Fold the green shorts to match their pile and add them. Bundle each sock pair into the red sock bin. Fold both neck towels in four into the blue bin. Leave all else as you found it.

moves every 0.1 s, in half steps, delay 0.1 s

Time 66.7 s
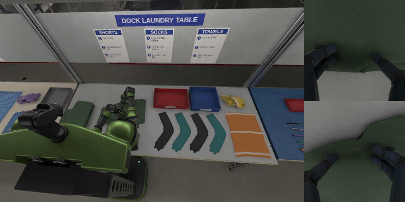C556 R423808448500600500600500495063t500459645i512539646m488539646e454745362 L420808399500600500600500495063t500541645i512461647m488460647e361764325

L500506498
Rm500500501
R500506498i500501501
Rt500500501m500501501
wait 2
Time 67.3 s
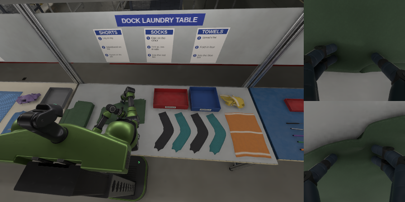C556 R423808448500600500600500495063t500460646i512539647m488540647e454744362 L420808399499600500600501495063t500541645i512461646m488460646e361764326

Rt500504500i500496500m500496500 Lt500496500i500504500m500504500
R502506498t500505500i500495500m500495500 Lt500495500i500505500m500505500
hold
Rt500505500i500495500m500495500 Lt500495500i500505500m500505500
Rt500505500i500495500m500495500 Lt500495500i500505500m500505500
Rt500505500i500495500m500495500 Lt500495500i500505500m500505500
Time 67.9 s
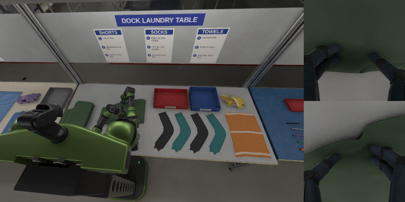C556 R423808448500600500600500495054t500464646i512535647m488535647e454745362 L420808399499600500600501495054t500536645i512465646m488464646e361764326

R500504496t500505500i500495500m500495500 Lt500495500i500505500m500505500
Rt500505500i500495500m500495500 Lt500495500i500505500m500505500
R500506496t500506500i500495500m500495500 Lt500495500i500505500m500505500
Rt500506500i500495500m500495500 Lt500495500i500505500m500505500
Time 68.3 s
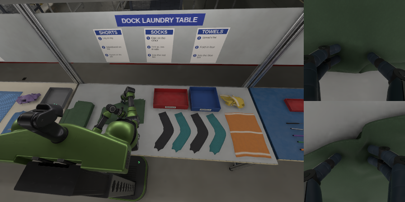C556 R423808448500600500600500495046t500468646i512532647m488531647e454745362 L420808399500600500600500495047t500532646i512468647m488468646e361764326

Rt500506500i500495500m500495500 Lt500495500i500505500m500505500
Rt500506500i500495500m500495500 Lt500495500i500505500m500505500
Rt500506500i500495500m500495500 Lt500495500i500505500m500505500
Rt500506500i500495500m500495500 Lt500495500i500505500m500505500
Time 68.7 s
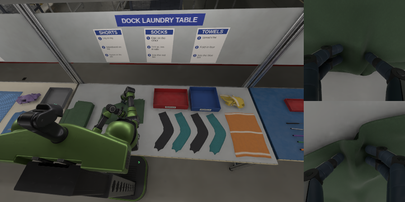C556 R422808448500600500600500495038t500473646i512528647m488528647e454745362 L420808399500600501600500495039t500528646i512472647m488471646e361764326

Rt500506500i500495500m500495500 Lt500495500i500505500m500505500
Rt500506500i500495500m500495500 Lt500495500i500505500m500505500
Rt500506500i500495500m500495500 Lt500495500i500505500m500505500
Rt500506500i500495500m500495500 Lt500495500i500505500m500505500
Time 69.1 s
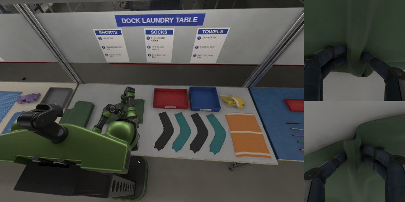C556 R422808448500600500600500495026t500479646i512523647m488522647e454745362 L420808399500600500600500495029t500523646i512477647m488476646e361764325

Rt500506500i500495500m500495500 Lt500494500i500505500m500505500
Rt500507500i500495500m500494500 Lt500494500i500505500m500505500
Rt500507500i500495500m500494500 Lt500494500i500505500m500505500
Rt500504500i500494500m500494500 Lt500499500i500505500m500505500
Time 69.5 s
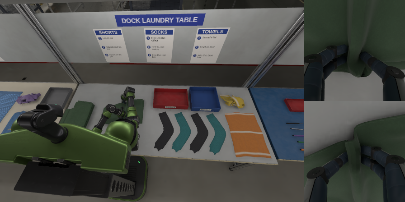C556 R422808448500600500600500495016t500485646i512518647m488518647e454745362 L420808399500600501600500495022t500519646i512481647m488480647e361764326

Rt500500499m500493499 Li500506500m500506500
R502506498i500494499m500493499 Li500506500m500506500
Ri500493499m500493499 Lt500500499i500506499m500506499
L500506498i500507499m500507499
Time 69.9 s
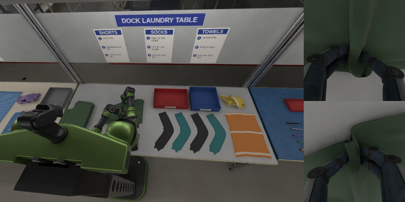C556 R423808448500600500600500495012t500485645i512514647m488514647e454745362 L420808399500600501600500495019t500520646i512484647m488483647e361764326

Ri500494500m500493499 Li500507499m500507499
Ri500494500
Ri500494499m500493499 Li500506500m500506500
R500508496i500493499m500493499 Lt500500501i500506500m500506500
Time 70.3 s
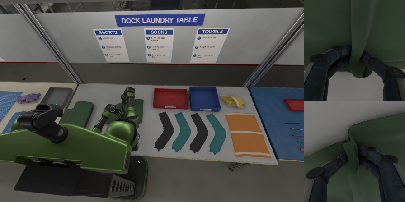C556 R423808448500600500600500495010t500484646i512510648m488511648e454745362 L420808399500600501600501495015t500520645i512489647m488487647e361764326

Rt500501500i500498499m500496499 Li500506499m500506499
R500506496t500510496i500491496m500491496 Li500507499m500507499
Rt500519491i500484492m500484492 Lt500499499i500507499m500507499
Rt500526486i500479489m500479489 L500504496i500502499m500507499
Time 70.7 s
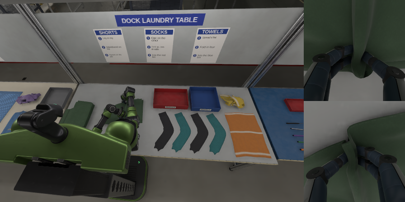C556 R423808448500600500600500495005t500486644i512508647m488508647e454745362 L420808399500600501600500495012t500521646i512492648m488491647e361764326

R500506498t500523488 Lm500507499
L500506496i500503499m500502499
Lt500489497i500510497m500508496
Lt500480492i500516493m500515492
R500506498 Lt500474488i500521489m500520489
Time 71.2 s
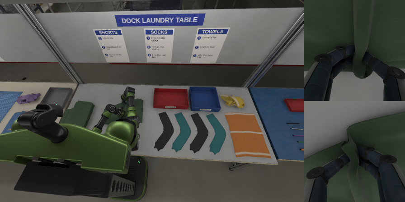C556 R423808448500600500600500495004t500487644i512508646m488508646e454745362 L420808399500600500600500495005t500518645i512496646m488496646e361764325

hold
Lm500517491
L500506498
hold
hold
hold
L500506496
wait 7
L500508498
hold
L500506498
hold
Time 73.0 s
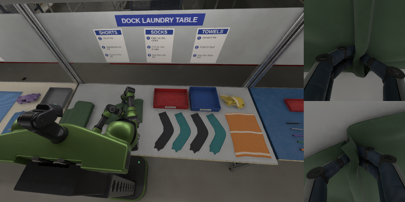C556 R423808448500600500600500495004t500487644i512508646m488508646e454745362 L420808400500600501600500495003t500517644i512497646m488497645e361764325

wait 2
R500502498 L500502496
R500494498e500490500 L500494496e500490500
R500482498e500476500 L500482496e500476500
R500466498e500460500 L500466496e500460500
R500450496e500450500 L500450496e500450502
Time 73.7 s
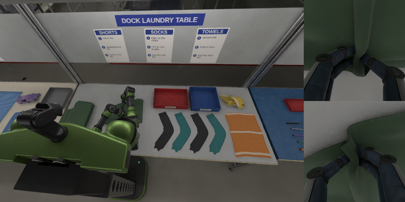C556 R423806448500600499600500495004t500487644i512508646m488508646e454742362 L420806399499600500600501495002t500517644i512497646m488498645e361762325

R500436496e500444500 L500436496e502446504
R500434496e500442502 L500434498e502444504
R500434498e500442504 L500436498e502444504
R500438498e500442504 L500440500e502444504
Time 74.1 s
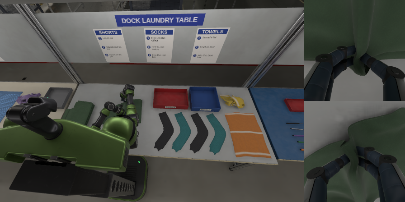C556 R423796448500600500600500495004t500487644i512508646m488508646e454733362 L420796399499600500600501495002t500517644i512497646m488498645e361753325

R500444500e500442504 L500444500e500444504
R500444498e500442504 L500444498e500444502
R500444498e500442504 L500444498e500444502
R500444498e500442504 L500444496e500444502
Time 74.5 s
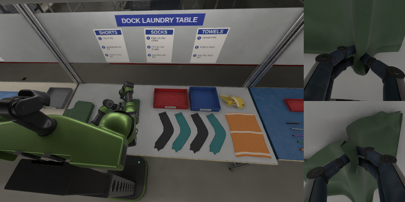C556 R423786448500600500600500495004t500487644i512508646m488508646e454724362 L420787399500600500600500495002t500517644i512497646m488498645e361744325

R500444498e500442504 L500444498e500444502
R500442498e500442504 L500444498e500444502
R500442498e500442504 L500444498e500444504
R500442498e500442504 L500444498e500444502
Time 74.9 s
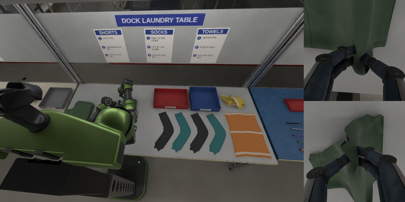C556 R423779448500600500600500495004t500487644i512508646m488508646e454718362 L420779399500600500600501495002t500517644i512497646m488498645e361737325

R500444498e500442504 L500446498e500444502
R500444498e500442504 L502444498e500444502
R500446498e500442504 L500446498e500444502
R500444498e500442504 L500444496e500444502
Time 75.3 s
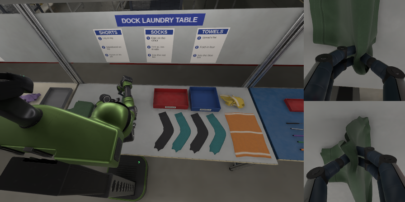C556 R423769448500600500600500495004t500487644i512508646m488508646e454707362 L420769399500600500600500495002t500517644i512497646m488498645e361726325

R500444498e500442504 L500444496e500444502
R500448498e500442504 L500448498e500444502
R500458498e500442504 L500458498e500446502
R500472498e500458504 L500472498e500462502
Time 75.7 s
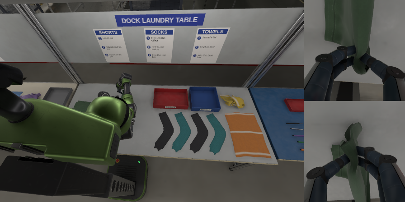C556 R423761448500600500600500495004t500487644i512508646m488508646e454698362 L420761399499600500600501495002t500517644i512497646m488498645e361717325

hold
hold
R500494498
hold
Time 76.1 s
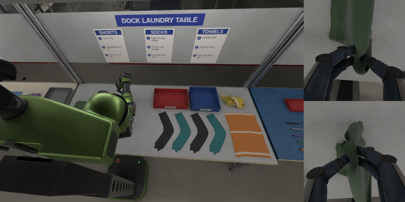C556 R423759448500600500600500495004t500487644i512508646m488508646e454695362 L420759399499600500600501495002t500517644i512497646m488498645e361714325

hold
hold
hold
hold
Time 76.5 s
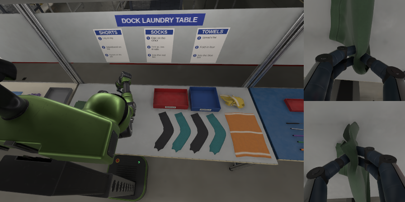C556 R423759448500600500600500495004t500487644i512508646m488508646e454695362 L420759399499600500600501495002t500517644i512497646m488498645e361714325

hold
hold
hold
hold
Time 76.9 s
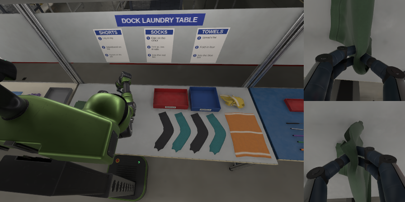C556 R423759448500600500600500495004t500487644i512508646m488508646e454695362 L420759399499600500600501495002t500517644i512497646m488498645e361714325

hold
hold
hold
hold
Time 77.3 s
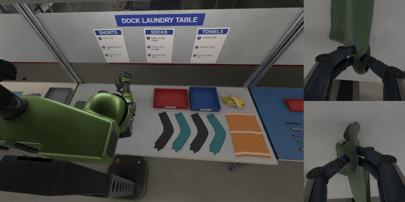C556 R423759448500600500600500495004t500487644i512508646m488508646e454695362 L420759399499600500600501495002t500517644i512497646m488498645e361714325

hold
hold
hold
hold
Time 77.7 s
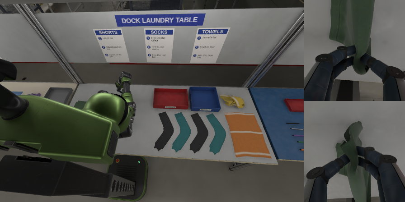C556 R423759448500600500600500495004t500487644i512508646m488508646e454695362 L420759399499600500600501495002t500517644i512497646m488498645e361714325

hold
hold
hold
hold
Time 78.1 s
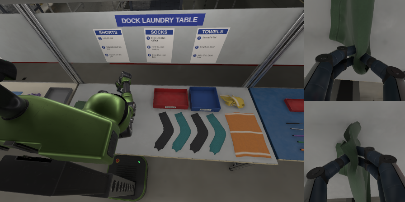C556 R423759448500600500600500495004t500487644i512508646m488508646e454695362 L420759399499600500600501495002t500517644i512497646m488498645e361714325

hold
hold
hold
hold
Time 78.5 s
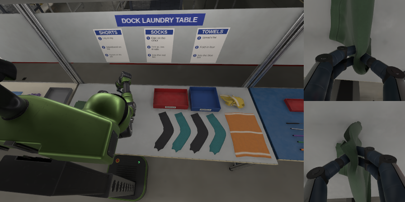C556 R423759448500600500600500495004t500487644i512508646m488508646e454695362 L420759399499600500600501495002t500517644i512497646m488498645e361714325

hold
hold
hold
hold
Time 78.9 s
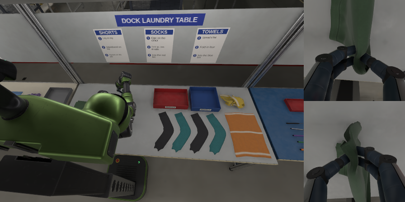C556 R423759448500600500600500495004t500487644i512508646m488508646e454695362 L420759399499600500600501495002t500517644i512497646m488498645e361714325

hold
hold
hold
hold
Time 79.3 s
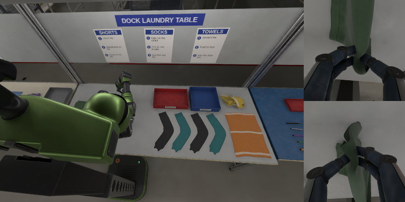C556 R423759448500600500600500495004t500487644i512508646m488508646e454695362 L420759399499600500600501495002t500517644i512497646m488498645e361714325

hold
hold
hold
hold
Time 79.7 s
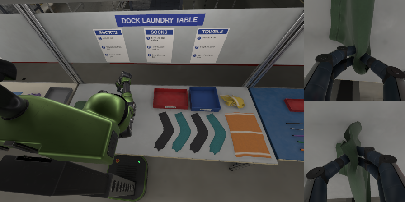C556 R423759448500600500600500495004t500487644i512508646m488508646e454695362 L420759399499600500600501495002t500517644i512497646m488498645e361714325

hold
hold
hold
R498472496500502504500 L498474496502500504500
R492448495501502510500 L492448495507502508500
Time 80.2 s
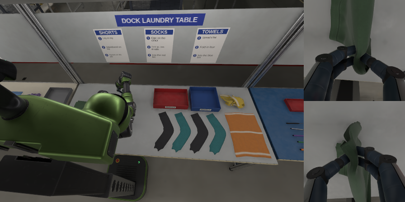C556 R423759448500600500600500495004t500487644i512508646m488508646e454695362 L420759399499600500600501495002t500517644i512497646m488498645e361714325

R485430493501502516500 L485430493509502511500
R479428491501502518500 L477428492509502515500
R473436492501502518500 L473434490509502517500
R465444492501502518500 L467442490509502517500
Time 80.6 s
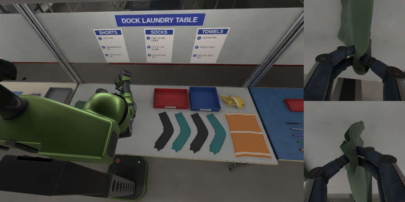C556 R420749447492600500599508493004t500487644i512508646m488508646e455697360 L417749399493600505600507494002t500517644i512497646m488498645e361714325

R457452489501502518500 L457452489509502519500
R447458488501500520500 L447460486510502521500
R433464485501500520500 L435464482510502523500
R421468481502500522500 L423468481510502525500
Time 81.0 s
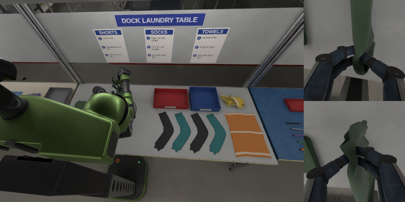C556 R413741446482598501598518493004t500487644i512507646m488508646e454698358 L410741398483598510598518493002t500517644i512497646m488498645e360715323

R410470480502500522500i500481491 L410470478510502525500t500479490
R402472479502500522500 L402474477510502525500
R398476479502500522500 L398478477508502526500
R396480479502500522500 L396482479508502526500
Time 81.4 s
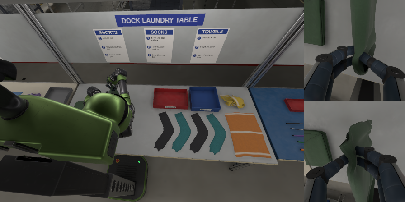C556 R398737443471596502595529493003t500487644i512507646m488507646e450698357 L395737395470594516595532493002t500517644i512497646m488498645e357715318

R400486481501500520500 L398486481506502524500
R405490483501500518500 L403490483506502522500
R409492484501500518500 L407494482505502520500
R409494486501500518500 L411498484505502518500
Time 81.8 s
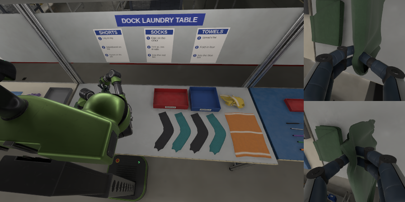C556 R381735441461592503592539493003t500487644i512507646m488507646e446698356 L378735392458589520590543494002t500516644i512497646m488497645e353716311

R413496486503500516500 L411498484505502516500
R413498486503500516500 L413498484505502516500
R413498486503500516500 L413498486503502516500
R413498488501500516500 L413498488503502514500
